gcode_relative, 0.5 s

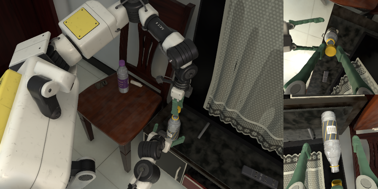R 602 201 145, 45 65 -61, -82 57 0, 124. L 635 246 276, 0 0 -100, 57 82 0, 31. Camera 417 -420 1170, 6 65 -76, 100 -8 0

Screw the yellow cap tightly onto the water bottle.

T1 G91 G1 X28.4 Y42.1 Z-35.1 A0.0 B-0.5 C0.0 S89.2
T2 G91 G1 X0.5 Y-0.6 Z-0.6 A0.1 B0.0 C23.8 S0.0
